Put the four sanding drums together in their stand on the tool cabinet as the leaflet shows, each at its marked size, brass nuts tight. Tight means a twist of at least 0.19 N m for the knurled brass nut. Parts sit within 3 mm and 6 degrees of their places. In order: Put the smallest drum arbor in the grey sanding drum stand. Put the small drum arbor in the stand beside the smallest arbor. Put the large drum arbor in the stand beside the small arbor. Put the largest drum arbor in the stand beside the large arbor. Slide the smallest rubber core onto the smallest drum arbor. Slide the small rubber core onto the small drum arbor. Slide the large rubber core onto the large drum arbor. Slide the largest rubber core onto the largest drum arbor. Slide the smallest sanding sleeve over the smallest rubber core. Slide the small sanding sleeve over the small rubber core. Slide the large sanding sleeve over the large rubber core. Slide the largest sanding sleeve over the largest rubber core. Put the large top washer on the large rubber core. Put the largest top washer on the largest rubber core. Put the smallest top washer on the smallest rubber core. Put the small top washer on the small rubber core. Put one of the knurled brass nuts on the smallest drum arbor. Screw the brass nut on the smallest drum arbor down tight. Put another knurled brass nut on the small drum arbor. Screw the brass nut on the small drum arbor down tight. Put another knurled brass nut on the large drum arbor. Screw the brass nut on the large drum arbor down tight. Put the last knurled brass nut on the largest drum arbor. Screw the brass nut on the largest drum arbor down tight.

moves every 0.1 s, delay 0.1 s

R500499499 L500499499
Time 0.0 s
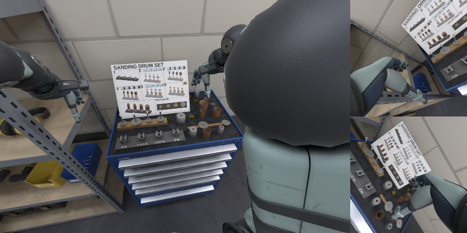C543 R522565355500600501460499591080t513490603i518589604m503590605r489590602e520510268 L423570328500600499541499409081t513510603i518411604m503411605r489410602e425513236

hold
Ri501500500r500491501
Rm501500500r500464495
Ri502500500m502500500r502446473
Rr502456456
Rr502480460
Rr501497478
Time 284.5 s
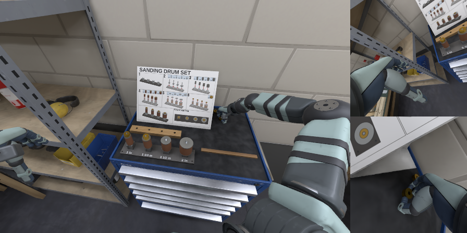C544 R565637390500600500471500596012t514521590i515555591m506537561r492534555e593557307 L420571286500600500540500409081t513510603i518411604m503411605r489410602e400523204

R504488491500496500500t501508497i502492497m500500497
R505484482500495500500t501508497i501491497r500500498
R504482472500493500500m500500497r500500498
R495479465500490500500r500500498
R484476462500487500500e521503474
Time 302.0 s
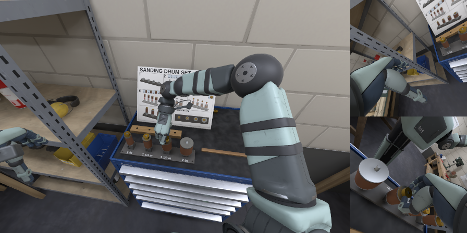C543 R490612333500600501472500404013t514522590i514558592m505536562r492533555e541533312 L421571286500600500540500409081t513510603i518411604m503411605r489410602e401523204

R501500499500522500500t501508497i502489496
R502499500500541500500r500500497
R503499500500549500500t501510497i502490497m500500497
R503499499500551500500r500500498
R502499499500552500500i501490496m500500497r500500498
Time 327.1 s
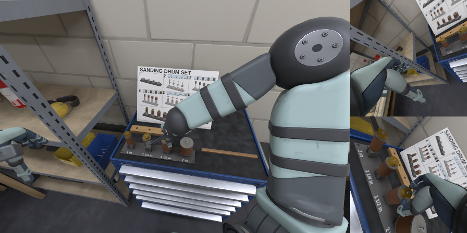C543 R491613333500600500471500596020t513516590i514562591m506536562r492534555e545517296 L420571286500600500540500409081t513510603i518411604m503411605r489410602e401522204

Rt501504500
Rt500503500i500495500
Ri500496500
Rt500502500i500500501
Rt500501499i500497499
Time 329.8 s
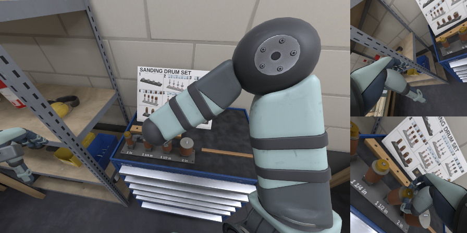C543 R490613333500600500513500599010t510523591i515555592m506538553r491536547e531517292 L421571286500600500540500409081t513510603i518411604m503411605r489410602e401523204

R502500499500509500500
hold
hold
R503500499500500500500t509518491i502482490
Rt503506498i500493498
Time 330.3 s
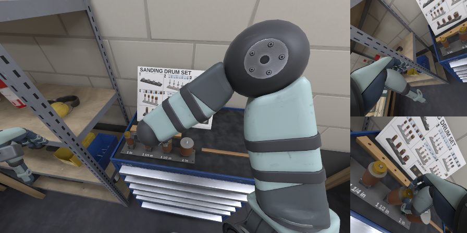C543 R490613333500600501523499597010t509524591i516555592m506538553r491536547e528517292 L421571286500600500540500409081t513510603i518411604m503411605r489410602e401523204

R502500499500500500500t499500500i499500500
Rt498499500i499501500
Rt499499500i499501500
Rt500498500i500501500
R502500499500501500500t499496500i499503500
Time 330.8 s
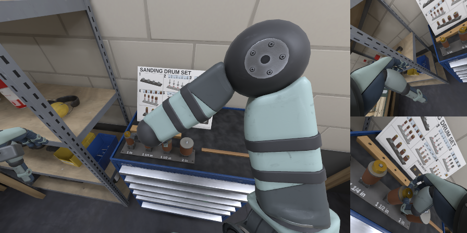C543 R490613333500600501522499597012t508522591i516556592m506538553r491536547e528517292 L420571286500600500540500409081t513510603i518411604m503411605r489410602e401523205

R502498499t501492499i499508499m500499503r500499502
R501491500500499500500t503493500i498509499m500499506r500499504
R502484501500495500500t504496500i498506499m500499506r500499504
R510479503500491500500i499501500m500500505r500499505
R519477507500488500500t502500500m500500504
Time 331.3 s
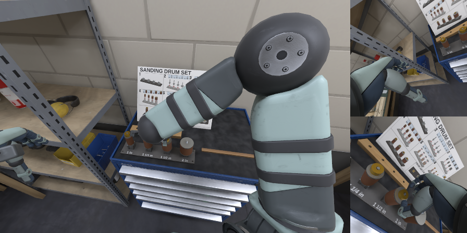C543 R492607333500600501516499599023t512514591i514565591m506536559r491535552e535514290 L421571286500600500540500409081t513510603i518411604m503411605r489410602e401523204

R526478511500485501500r501499504
R529481514500483501500t501501500
R530484514500483500500
R529485514500484500500e554511502
R528487513500484500500e557520507
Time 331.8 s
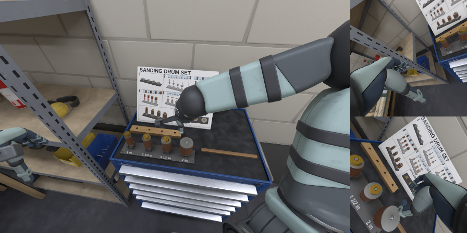C543 R505597340500600500488499599022t513515591i514564592m506536562r492534556e557513289 L420571287500600500540500409081t513510603i518411604m503411605r489410602e401523204

R529488513500483500500e557528509
R530489514500483499500e554534509
R531490514500483499500e549539508
R531492514500483500500e543541506
R532493515500483500500e535540504
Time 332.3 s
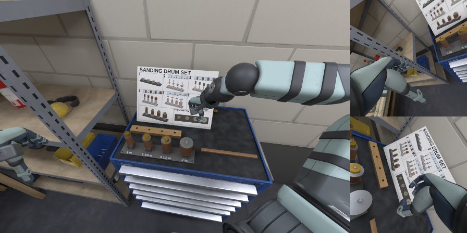C543 R522591349499600500455500589022t513515591i514564592m506536562r492534556e592534294 L420571287500600500540500409081t513510603i518411604m503411605r489410602e401523204

R532496515500485499500e527537504
R529499513500487499500e519533504
R521505509500490500500e512526504
R513509505501493500500e508519503
R506506502501496499500e504510502
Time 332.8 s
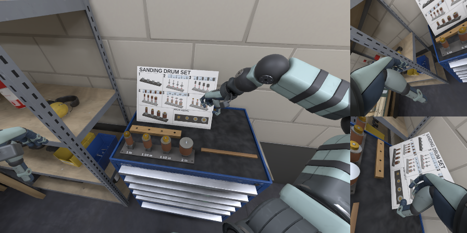C543 R535592356499600500437500578022t513515591i514564592m506536562r492534556e601549295 L420570287500600500540500409081t513510603i518411604m503411605r489410602e400523204

R501501499
hold
hold
hold
hold
R499499499
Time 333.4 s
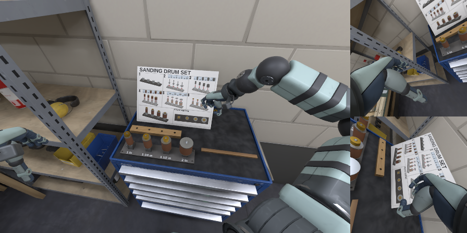C543 R536593356500600501435500576022t513515591i514564592m506536562r492534556e602551296 L420571287500600500540500409081t513510603i518411604m503411605r489410602e401523204

R498498498
hold
hold
hold
B499498503
B496494510
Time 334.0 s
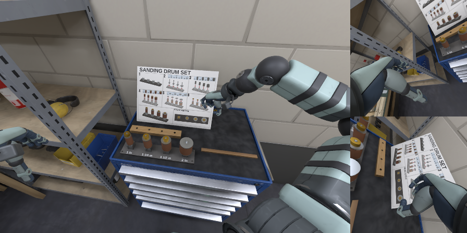C543 R535592356500600501435500576022t513515591i514564592m506536562r492534556e602551296 L420571287500600500540500409081t513510603i518411604m503411605r489410602e401522204

B494491514
B496494510
hold
hold
hold
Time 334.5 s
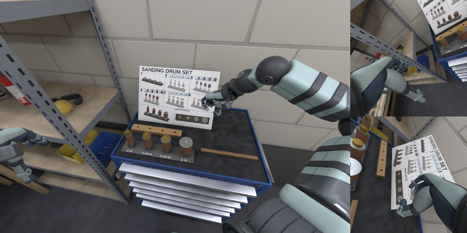C543 R535592356500600501435499576022t513515591i514564592m506536562r492534556e601551296 L420570287499600501540501409081t513510603i518411604m503411605r489410602e399523205

hold
hold
hold
R514496502500503501500
R527494507499506503500
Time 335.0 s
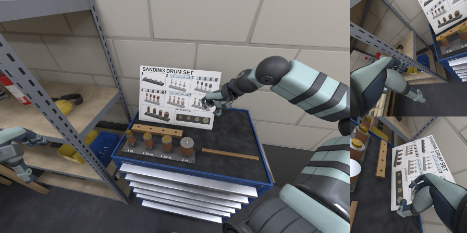C543 R536592356500600501435500576022t513515591i514564592m506536562r492534556e602551296 L420571286500600500540500409081t513510603i518411604m503411605r489410602e401523204

R536501513498509504500
R541511517497511505500
R541521522497512505500 L500500499
R537528526497514506500
R531531529497514506500e501516505
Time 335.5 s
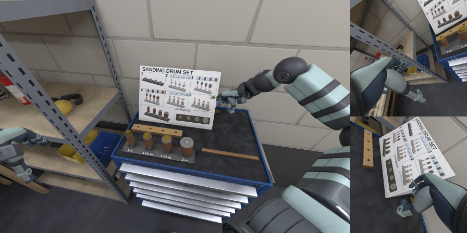C543 R554596365492600497450498586022t513515591i514564592m506536562r492534556e607560293 L420571287500600500540500409081t513510603i518411604m503411605r489410602e400523205

R525533531497513505500
R518534534498512505500
R512533537499510504500
R506533539499506502500
R501530540
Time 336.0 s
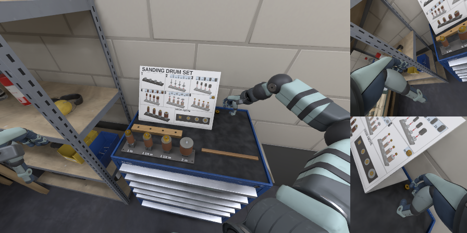C543 R567617386480598494472500596022t513515591i514564592m506536562r492534556e601562302 L420571287500600500540500409081t513510603i518411604m503411605r489410602e400523204

R496525538501501500500
R492521533
R491515526
R492509518
R495504508
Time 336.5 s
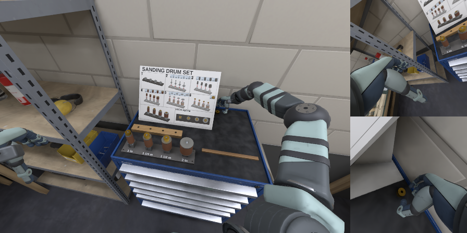C544 R565629403480598494473500596022t513515591i514564592m506536562r492534556e587565314 L420571286500600500540500409081t513510603i518411604m503411605r489410602e400523204

hold
R499498499
hold
hold
hold
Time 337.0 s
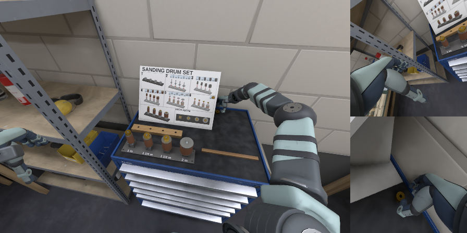C543 R564630406480598495473500596022t513515591i514564592m506536562r492534556e584566317 L420571286500600500540500409081t513510603i518411604m503411605r489410602e400523204

R499499498
R498504497
R497511495
R498515495
R498514496
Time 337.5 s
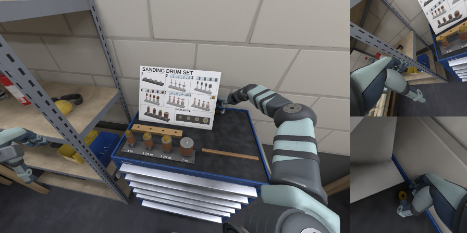C544 R563633406480598495473500596022t513515591i514564592m506536562r492534556e584567316 L420571286500600500540500409081t513510603i518411604m503411605r489410602e400523204

R499510498
hold
R499499498
hold
hold
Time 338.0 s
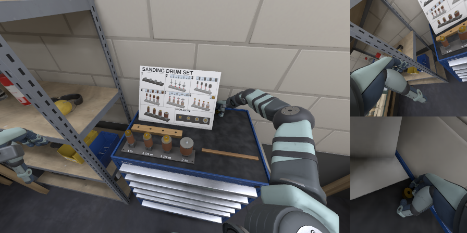C544 R563637405480598495473500596022t513515591i514564592m506536562r492534556e585569316 L420571286500600500540500409081t513510603i518411604m503411605r489410602e400523204

Rt501502500i500496500
Rt501504500i500495500
hold
Rt501503500i501495500
Rt500503500i500495500
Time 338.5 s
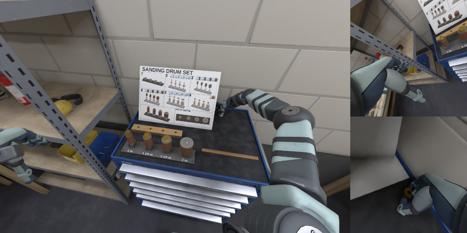C544 R563637405480598495473500596016t514519591i514559592m506536562r492534556e585569316 L420571286500600500540500409081t513510603i518411604m503411605r489410602e400523204

Ri500495500
Rt500503500i501495500
Rt500500499i500498499
Rt501503498i501496498m500500499r500500498
Rt501506497i501494496m500500497
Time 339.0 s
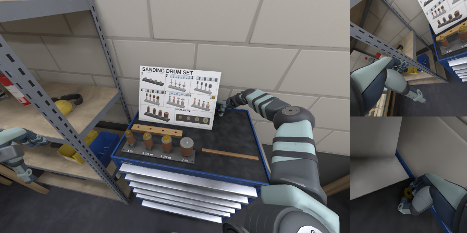C544 R563637405480598495473500596013t514520591i514555592m506536562r492534556e585569316 L420571286500600500540500409081t513510603i518411604m503411605r489410602e400523204

R500496497t500507498i501493497r500500497
R501491493t500508498i501491497m500500497
R504488485m500500497r500500498
R507488475r500500498
R507486465t501508497m500500497r500500498
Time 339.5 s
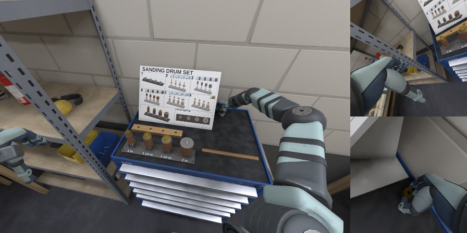C544 R565634399480598495474500596011t514522591i514554592m506536557r492534552e592566311 L420571286500600500540500409081t513510603i518411604m503411605r489410602e401523204

R505484458
R499482454500497500500m500500498r500500498
R493480454500493500500
R488479455500490500500m500501498r500500498
R483478457499487500500
